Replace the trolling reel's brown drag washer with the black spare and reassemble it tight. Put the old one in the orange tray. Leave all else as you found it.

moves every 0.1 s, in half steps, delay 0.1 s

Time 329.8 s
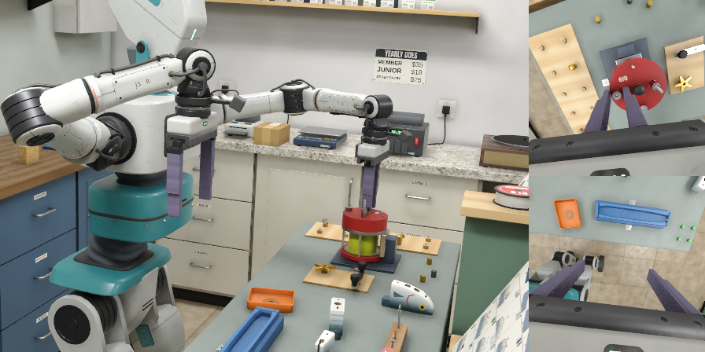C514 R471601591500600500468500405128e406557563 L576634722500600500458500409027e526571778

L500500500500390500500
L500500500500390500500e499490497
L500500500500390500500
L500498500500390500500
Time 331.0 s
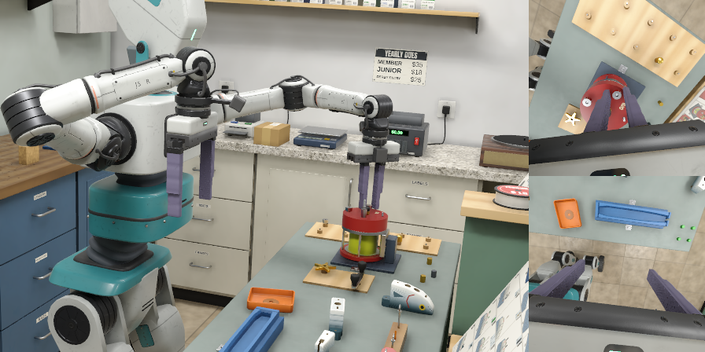C514 R471601591500600500468500405128e406557563 L576634722500600500589500546027e526568777

L500500500500390500500e499490497
L500500500500390500500
L500500500500390500500
L500500500500390500500
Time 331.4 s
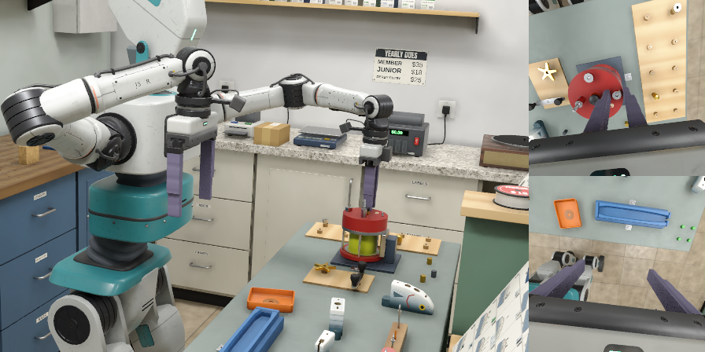C514 R471601591500600500468500405128e406557563 L577634722500600500525500597027e526566777

L500500500500388500500
L500500500500388500500e497486498
L500500500500390500500
L500498500500390500500
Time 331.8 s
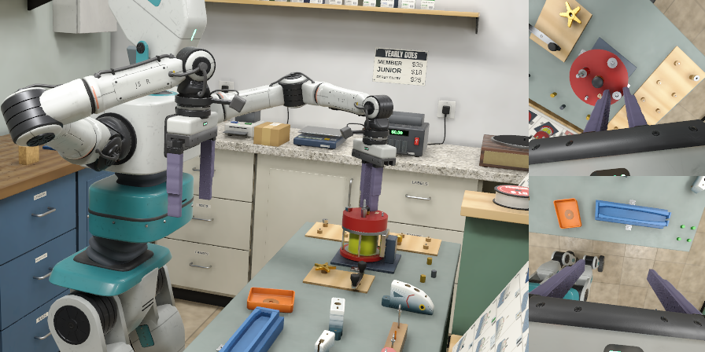C514 R471601591500600500468500405128e406557563 L577634722500600500443500582027e525565777

L500500500500390500500
L498500499500398500482
L498500499500436500500
hold
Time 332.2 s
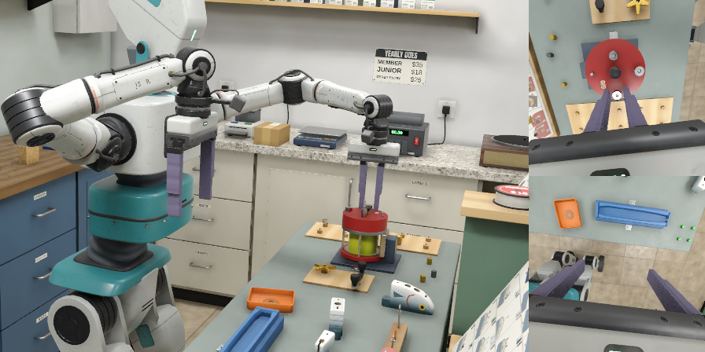C514 R471601591500600500468500405128e406557563 L576634722500600500401500515027e525563776

hold
hold
hold
L500500500502546501500
L500500500502594501500
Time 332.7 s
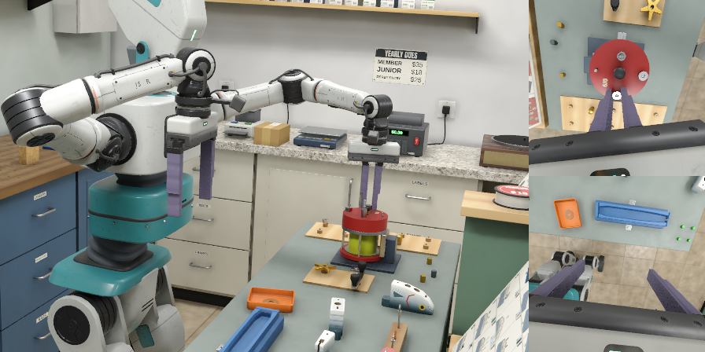C514 R471601591500600500468500405128e406557563 L576634722500600500400500505017e525563777

L500500500500610500500e502504501
L500500500500610500500
L500500500500610500500
L500500500500610500500
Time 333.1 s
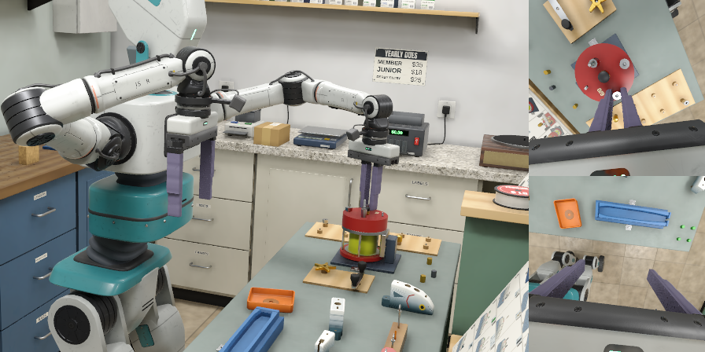C514 R471601591500600500468500405128e406557563 L576634722500600500432500574017e525564777

L500500500500610500500
L500500500500612500500
L500500500500612500500e501500498
L501500498500610500500
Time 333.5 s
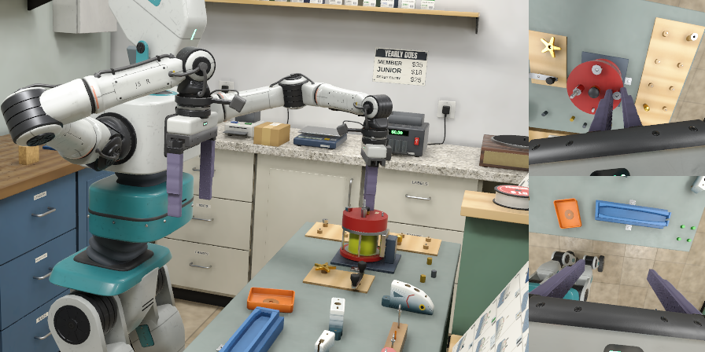C514 R471601591500600500468500405128e406557563 L576634722500600500511500599017e525566777

L501500498500610500500
L501500498500610500500
L501500498500610500500
L501500498500612500500
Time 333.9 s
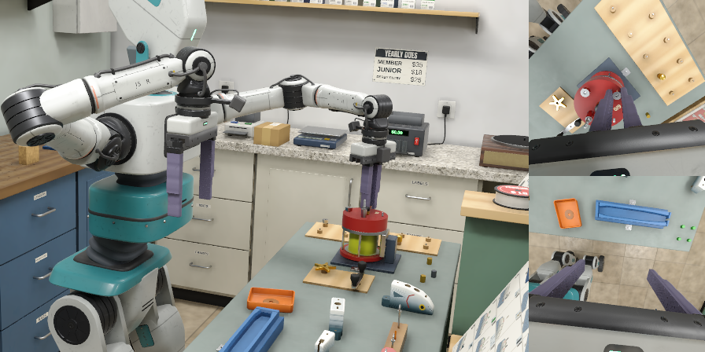C514 R471601591500600500468500405128e406557563 L576634722500600500582500558017e526567777

L501500498500612500500
L501500498500610500500e501500498
L501500498500610500500
L499500497500610500500
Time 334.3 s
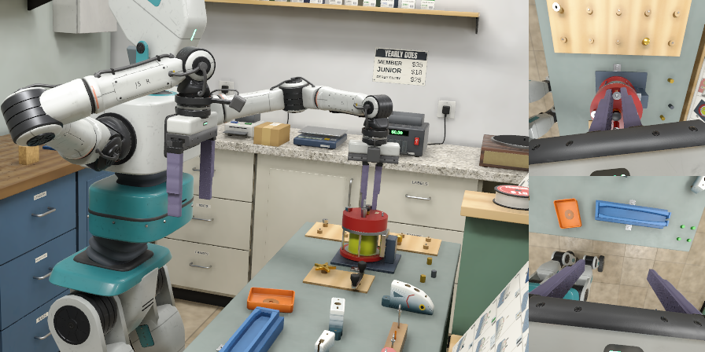C514 R471601591500600500468500405128e406557563 L576634722500600500597500477017e526569777

L498500499500610500500
L498500499500612500500
L498500499500612500500
L498500499500610500500e501500498
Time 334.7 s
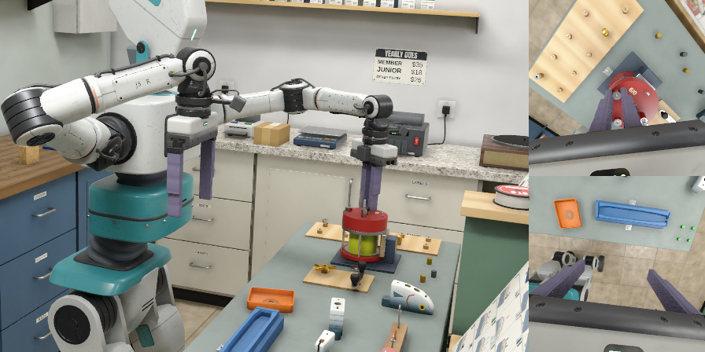C514 R471601591500600500468500405128e406557563 L577634722500600500547500412017e526570778

L498500499500612500500
L500500500500604500500
L501500498500564500500
L500500500500524500500
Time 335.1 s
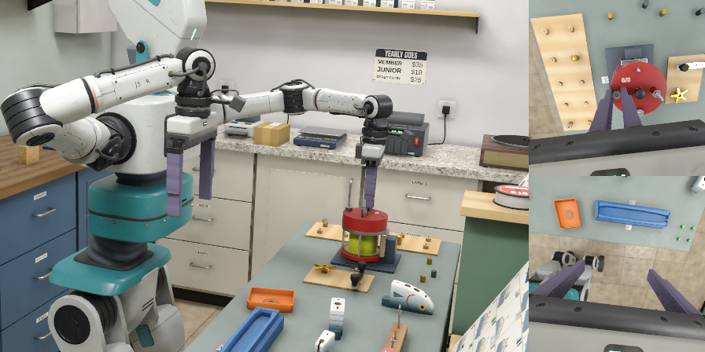C514 R471601591500600500468500405128e406557563 L576634722500600500468500405017e526571778

hold
hold
L500500500500502500510
hold
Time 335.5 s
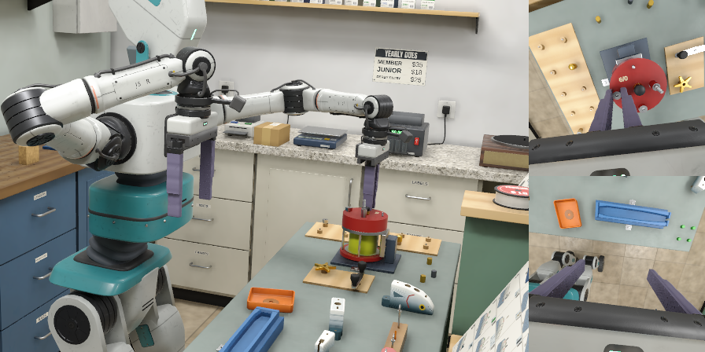C514 R471601591500600500468500405128e406557563 L576634722500600500458500409017e526571778

hold
hold
hold
hold
L500488500
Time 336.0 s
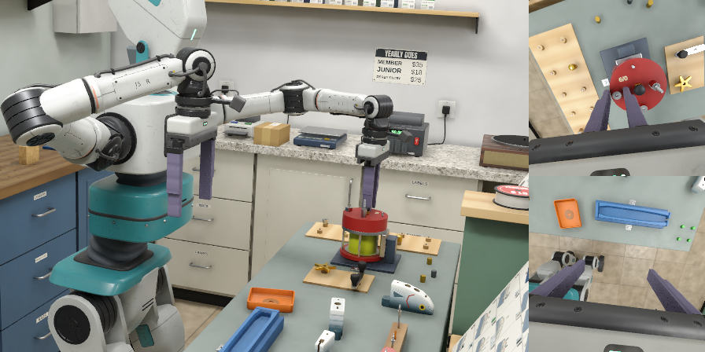C514 R471601591500600500468500405128e406557563 L576634722500600500458500409027e526571778

L500476500
L499468502500498500500
L498468506500496500500
L492478519500486500500
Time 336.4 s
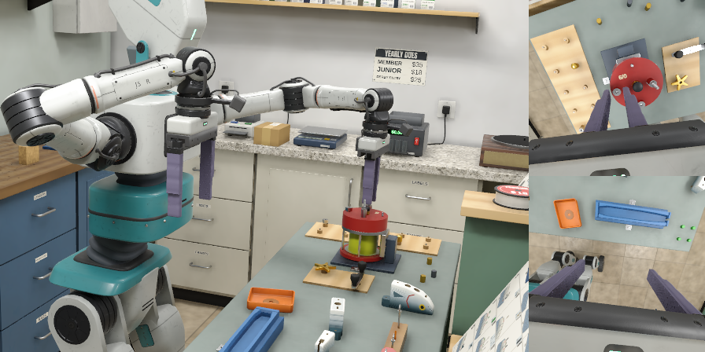C514 R471601591500600500468500405128e406557563 L576628722500600500458500409027e526569777

L486492536500472500500
L480502549500450500500
L476508558500426500500e475502553
L473516566502408501500e466500559
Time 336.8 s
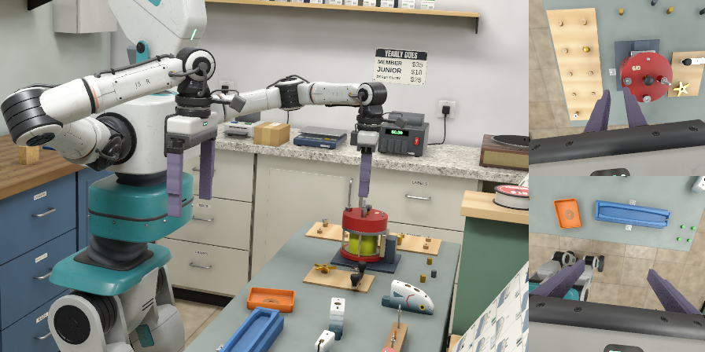C514 R471601591500600500468500405128e406557563 L573627731501600500487500401027e523569784

L470520574499398502500
L469524576499394502500
L469528576502392501500
L470532574502392501500
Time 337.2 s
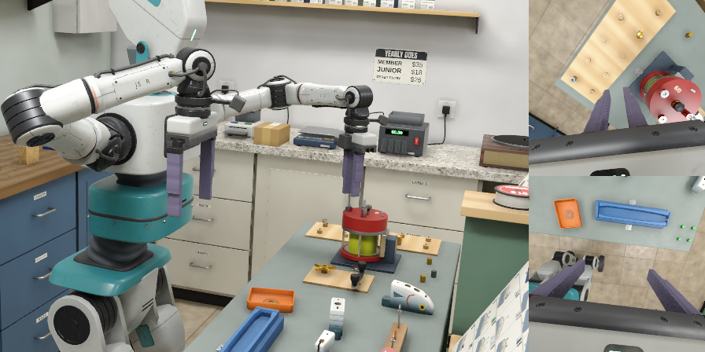C514 R471601591500600500468500405128e406557563 L567631745500600500552499415027e514571798

L470534574499392502500
L471538572499392502500
L471540569500392500500
L472544563500398500500
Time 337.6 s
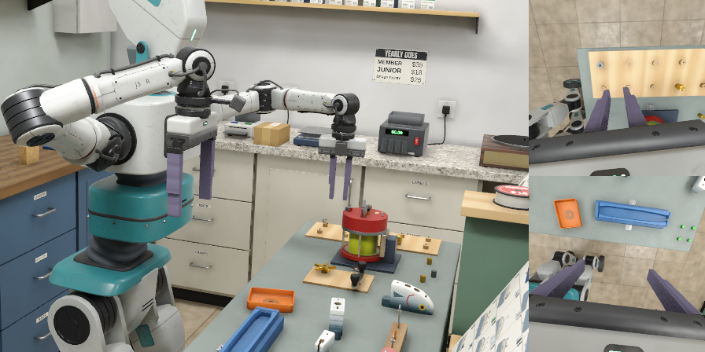C514 R471601591500600500468500405128e406557563 L560640763500600500600500492027e503576810

L477544557500406500500
L483544544502424501500
L487542530502444501500
L492534519500468500500
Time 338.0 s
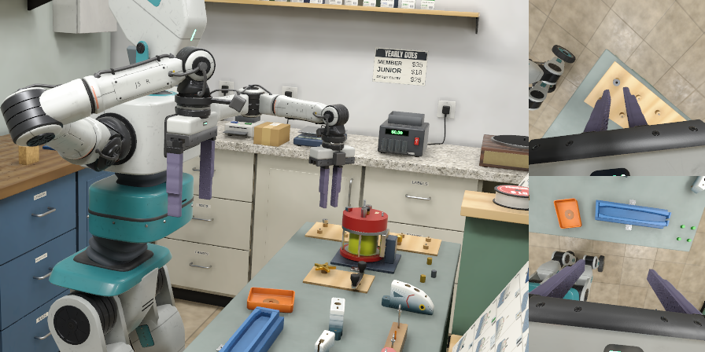C514 R471601591500600500468500405128e406557563 L555650774500600500584500554027e494581817

L496524509500488500500
L498512503
L500504500500500500500
hold
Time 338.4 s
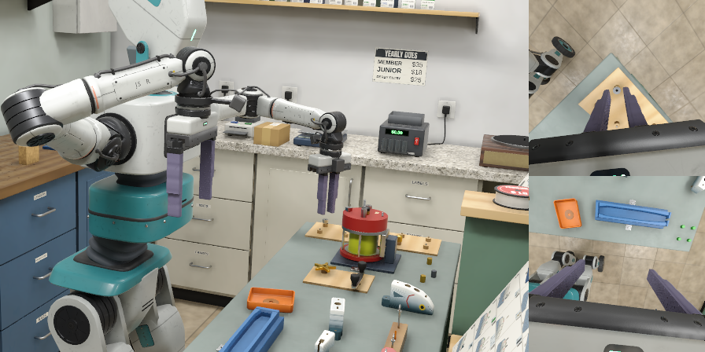C514 R471601591500600500468500405128e406557563 L554654776500600500578500562027e492582818

hold
L500510500
L500520500
L500524500
L500522500
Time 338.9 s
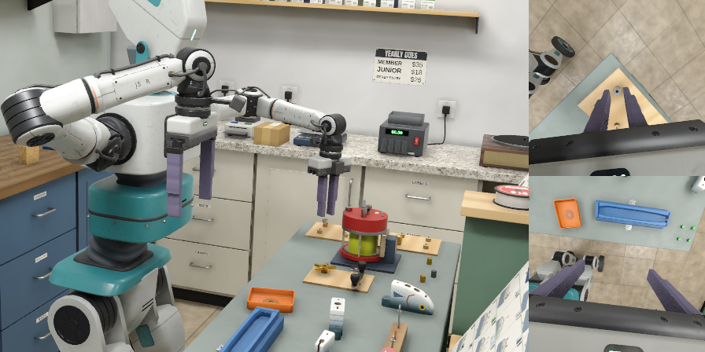C514 R471601591500600500468500405128e406557563 L554656776500600500578500562027e492582818

L500520500
L500518500
L500510500
hold
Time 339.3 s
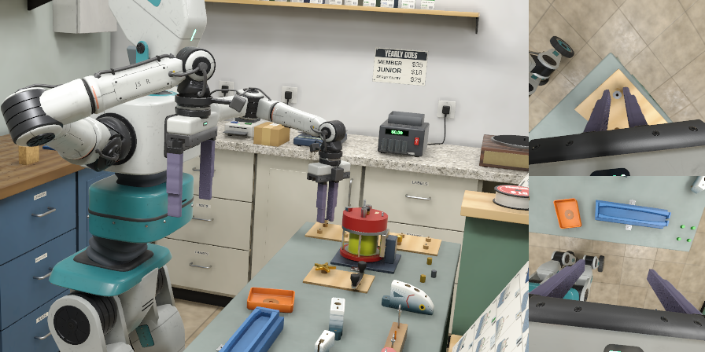C514 R471601591500600500468500405128e406557563 L554661776500600500578500562027e493583818

hold
L500500500500500500481
hold
hold
hold
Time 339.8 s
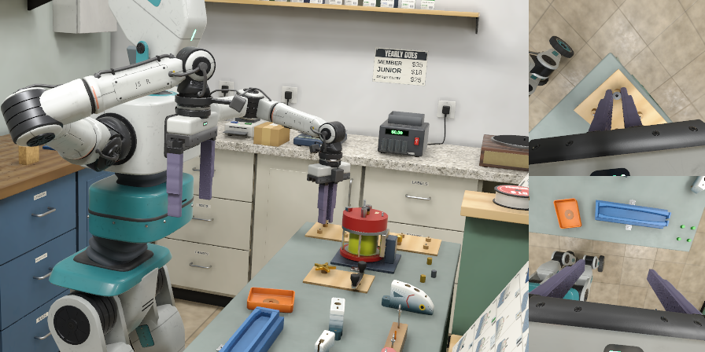C514 R471601591500600500468500405128e406557563 L554661776500600500578500562017e493583818

hold
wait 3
L500488500
L501472498500498500500
Re500500500 L505458489500488500500e505486496
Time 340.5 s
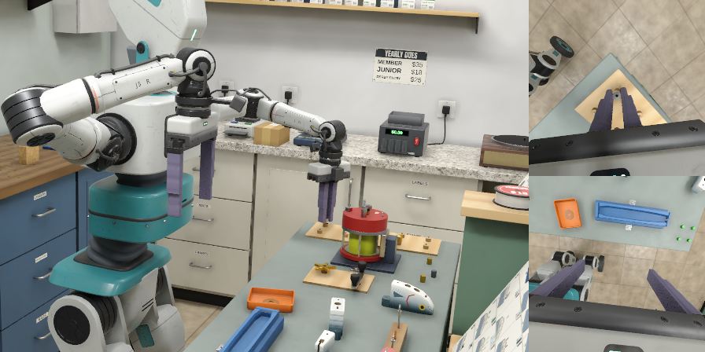C514 R471601591500600500468500405128e406557563 L554659776500600500578500562017e492583818

L510450478500476500500
L518444462500452500500
L524446446500426500500
L529444431500408500500
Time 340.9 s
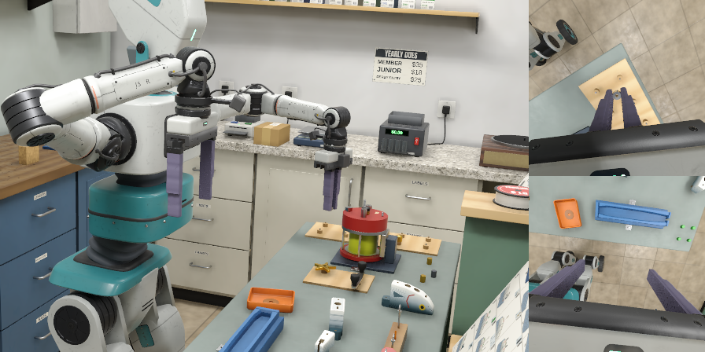C514 R471601591500600500468500405128e406557563 L557648770500600500557500582017e496580816

L534444419500398500500
L536448413500394500500e564468439
L538454410500394500500e561464433
L541458409500394500500e555462428
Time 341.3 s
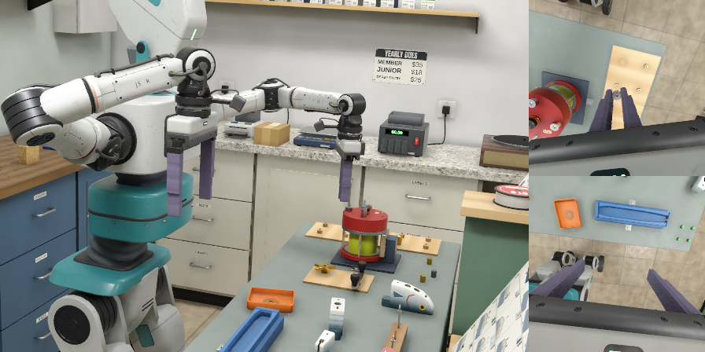C514 R471601591500600499468500405128e406557563 L565636752500600500483500599017e509574805

L539460408500392500500e552468422
L540462407499392497500e548474417
L540468407499394497500e543478413
L541476409501398498500e535476408
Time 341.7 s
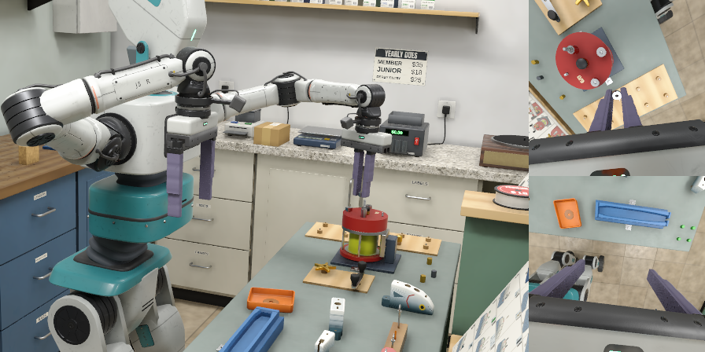C514 R471601591500600500468500405128e406557563 L572628734500600500422499563017e521567787

L537482414500406500500
L533490426499422497500
L526500438499442497500
L519512457498464499500
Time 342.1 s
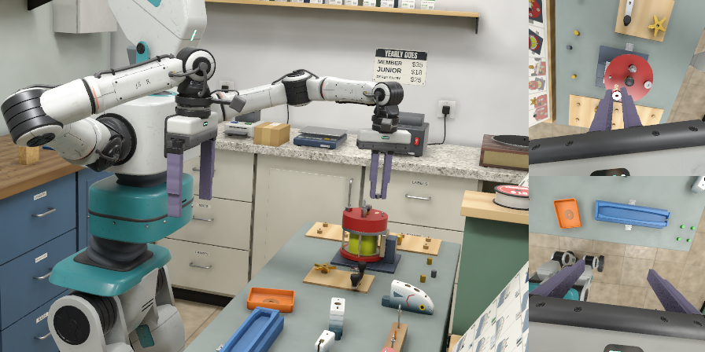C514 R471601591500600500468500405128e406557563 L581624713500600501400500493017e528563767

L513520473498482499500
L506522487
L502522497
L500522500
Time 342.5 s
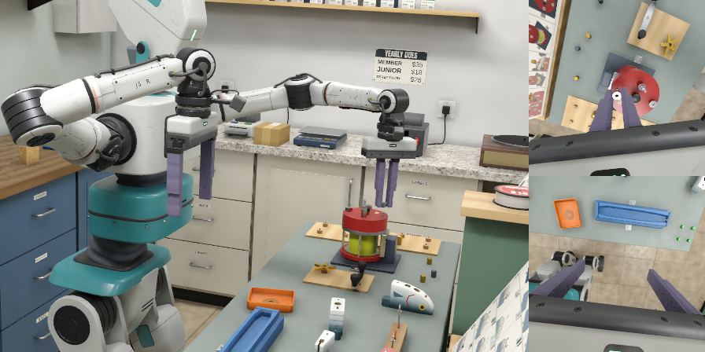C514 R471601591500600500468500405128e406557563 L584628708500600500402500480017e529564760

L500520500500500500500
L500518500
L500516500
hold
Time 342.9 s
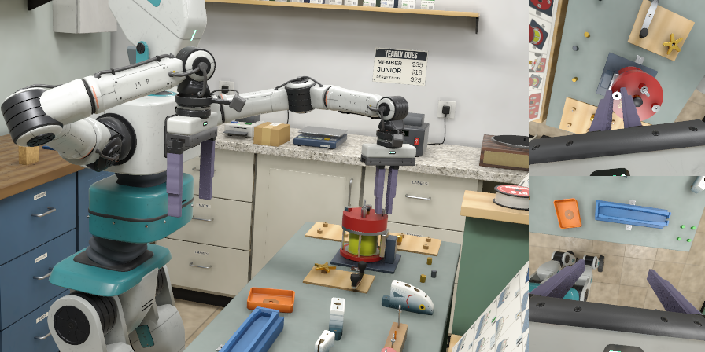C514 R471601591500600500468500405128e406557563 L584633708500600500402500480017e530566760

L500504500
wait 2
L500504500500548500500
L500504500500598500500
L500504500500614500500
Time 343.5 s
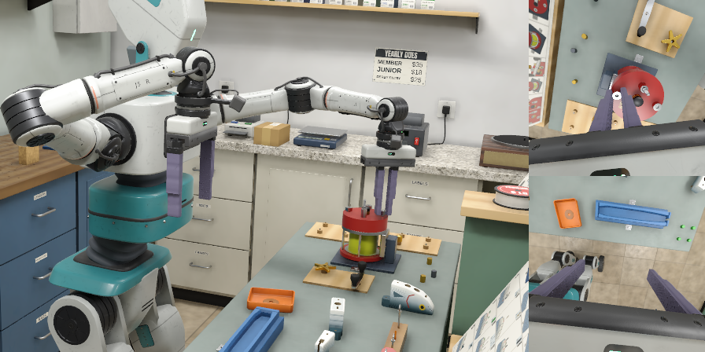C514 R471601591500600500468500405128e406557563 L584633708500600500400500495017e530567760

L500504500500616500500
L500504500500618500500
L500504500500618500500
L500504500500616500500
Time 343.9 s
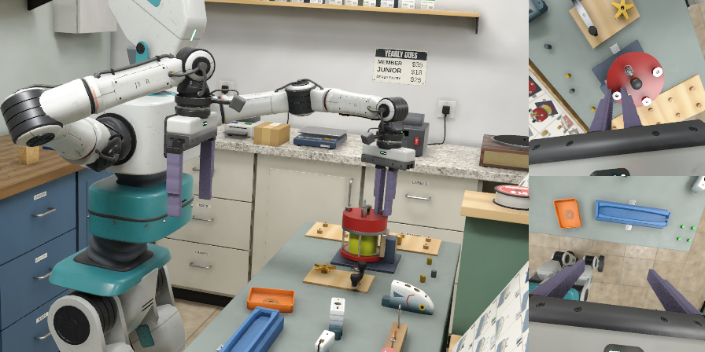C514 R471601591500600500468500405128e406557563 L584633708500600500432500573017e530569761

L500504500500616500500
L500504500500616500500
L500504500500618500500e500498500
L501504498500618500500
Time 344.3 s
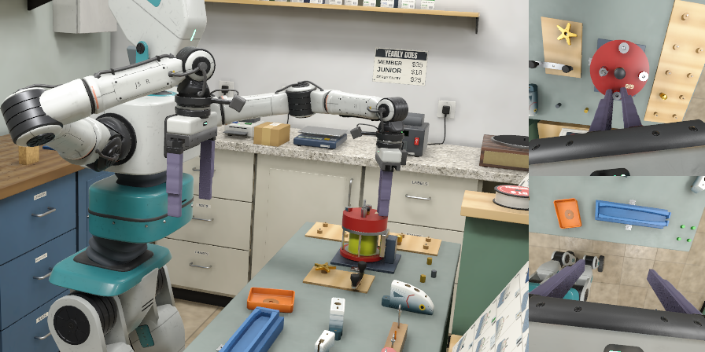C514 R471601591500600500468500405128e406557563 L583633708500600500502500600017e530570761

L501504498500616500500
L501504498500616500500
L501504498500618500500
L501504498500618500500
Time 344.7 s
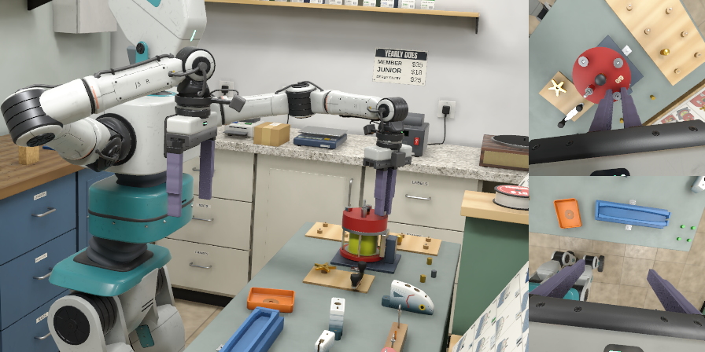C514 R471601591500600500468500405128e406557563 L584633708500600500585500553017e530570761

L501504498500616500500
L501504498500616500500
L501504498500618500500
L499504497500618500500
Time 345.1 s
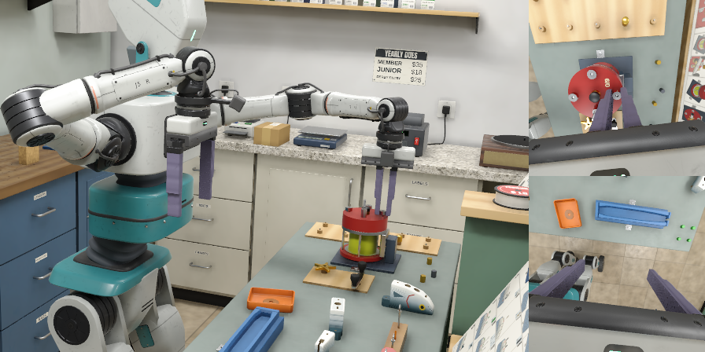C514 R471601591500600500468500405128e406557563 L584633708500600500595500468017e531572761

L499504497500616500500
L498504499500616500500
L498504499500618500500
L498504499500618500500e502500501
